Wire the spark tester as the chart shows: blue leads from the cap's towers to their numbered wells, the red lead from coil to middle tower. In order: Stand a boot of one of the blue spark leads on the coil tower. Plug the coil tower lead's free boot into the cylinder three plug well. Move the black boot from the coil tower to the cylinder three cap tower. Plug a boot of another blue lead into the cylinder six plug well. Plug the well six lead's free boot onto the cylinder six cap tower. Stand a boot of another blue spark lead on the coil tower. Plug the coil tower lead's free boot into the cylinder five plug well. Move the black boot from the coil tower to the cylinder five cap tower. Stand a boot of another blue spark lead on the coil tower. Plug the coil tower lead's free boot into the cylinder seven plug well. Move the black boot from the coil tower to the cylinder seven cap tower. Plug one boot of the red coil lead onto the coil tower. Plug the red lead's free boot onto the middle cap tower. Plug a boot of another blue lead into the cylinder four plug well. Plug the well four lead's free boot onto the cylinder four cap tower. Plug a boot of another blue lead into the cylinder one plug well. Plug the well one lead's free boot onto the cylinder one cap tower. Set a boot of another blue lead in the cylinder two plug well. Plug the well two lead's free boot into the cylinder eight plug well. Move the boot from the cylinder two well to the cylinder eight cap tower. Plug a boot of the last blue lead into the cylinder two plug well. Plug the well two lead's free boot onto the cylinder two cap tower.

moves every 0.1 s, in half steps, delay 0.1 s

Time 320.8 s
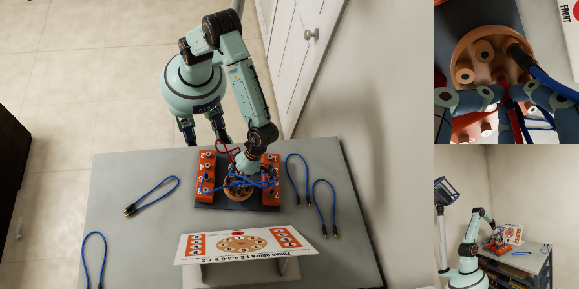C561 R519773366476595481421469447007t500488642i509506642m489506642e502670445

Rt500501499i495497496m506497496
Rt500487504i511507504m490507504
Rt500485504i514508504m487508504
Rt500485504i515509504m486509504
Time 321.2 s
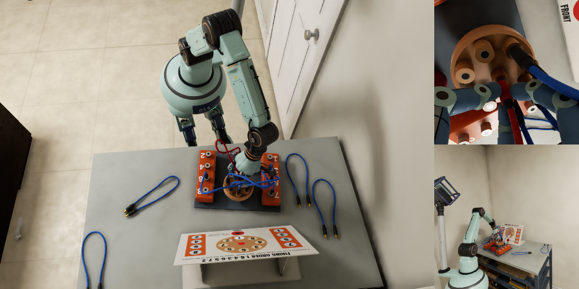C561 R519773366475595481421469447013t500485643i511507643m487507643e502670445

R500500500t500494502i512507503m489507503
Rt500499500i511506502m493504501
Rt500502500i510505502
Ri509505502m499501500
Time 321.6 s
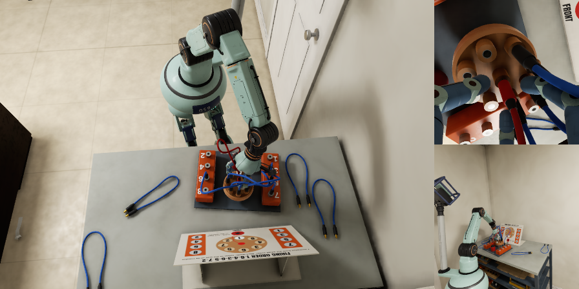C561 R519774366475595481421469447042t500472647i523513646m472516647e502670445

Rm501500500
Rm502499500
Rm503498500
Rt500505500i499500501m505497499
R498496496500500504500i496499500m506496499
R497492494499500508500t500510500i490495500m510494500
R498492496t500511500i488494500m511494500
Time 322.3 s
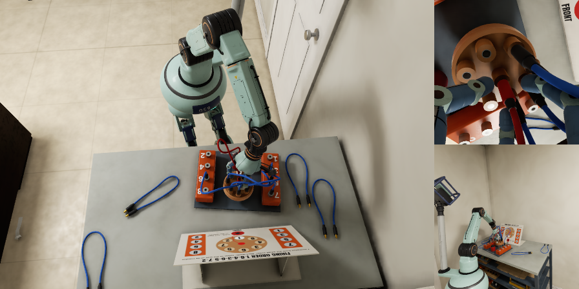C561 R519773366474595481422468447034t500477647i523512647m477514647e502670445

Rt500506500i494498500m510494500
Rt500500499i494498499m506497499
Rt500507497i494497497m505497497
Rt500515494i485491492m513493492
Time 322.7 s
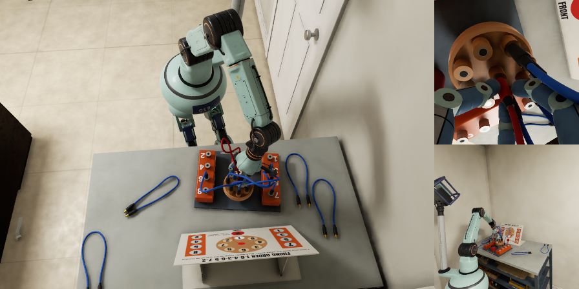C561 R519772366472594480422466447015t500483648i513507647m488507647e503671445

Rt500525487i474485481m524486482
Rt500534477i465480466m534481468
Rt500531479i468481470m531482471
Rt500528482i470482474m529484475
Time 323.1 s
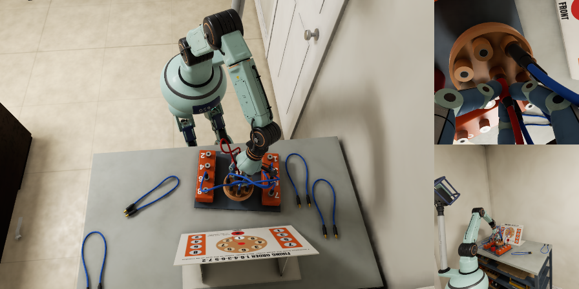C561 R519773366472594481422466447008t500486647i509506646m490506645e503671445

Rt500527484i472483476m527484478
hold
Rt500526484
Ri473483477m526485478
R498502500t500526485i473484478m526485480
R498508500
R498512500
R498516500
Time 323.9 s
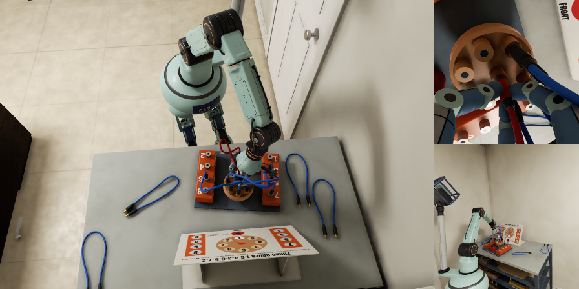C561 R519773366473594480422466447008t500486646i509507646m490506645e503671445

R496520500t500524486i474483479m525485480
R496524500t500523486i475483480m524485481
R496524500i475484480
R496524500t500522487m524485482
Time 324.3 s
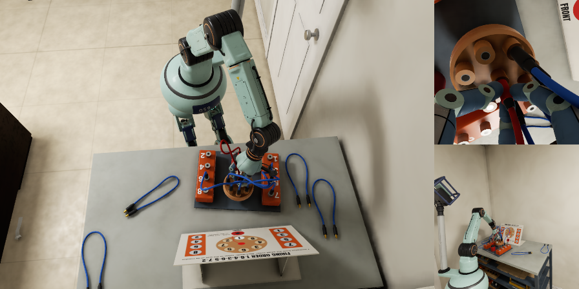C561 R519774366473594480422466447008t500487646i509507646m490507645e503671445

R496524500t500524485i473482477m526483479
Rt500527483i470480473m529481475
Rt500528481i468478470m531480472
Rt500529480i467478468m532479470
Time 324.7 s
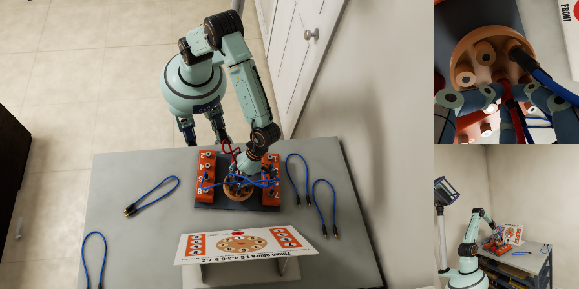C561 R519774366473594480422466447008t500488645i509508645m490508645e503671444

hold
R496512500t500530479i466477467m533479469
R498504502
R498504502t500522486i474482477m525483479
Rt500505496i492493493m507494494
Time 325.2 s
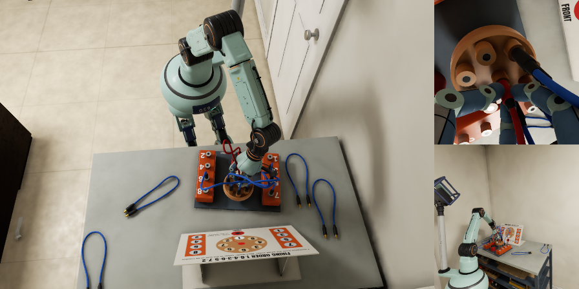C561 R519774366472594480422466447008t500489645i509508645m491507645e503671445

Rt500492501i507501501m493502502
Rt500491501i509503501m491503502
Rt500491502i510503502m490504503
Rt500496501i508503501m495503501
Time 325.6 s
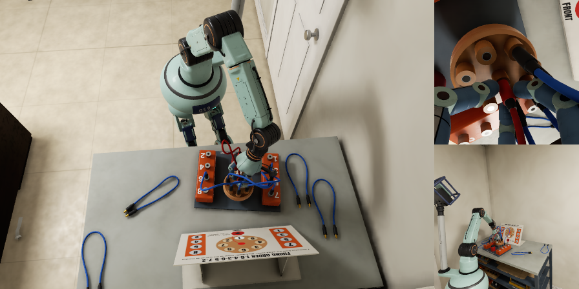C561 R519775366472594481422466447021t500481646i515510646m484509646e503671445

Ri506502501m499501500
Rt500501500
hold
R502498498
R506488501i501500501
